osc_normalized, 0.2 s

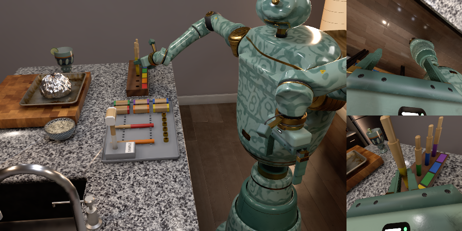R 383 -723 133, 45 -82 -36, -87 -49 0, 17. L 297 402 273, 0 0 -100, 0 -100 0, 110. Base. Camera 776 964 837, -28 -81 -52, -94 34 -2

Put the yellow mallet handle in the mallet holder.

[0.005, -0.014, -0.045, -0.009, -0.003, -0.001, 1.00, 0.000, 0.000, 0.000, 0.000, 0.000, 0.000, -1.00, 0.000, 0.000, 0.000]
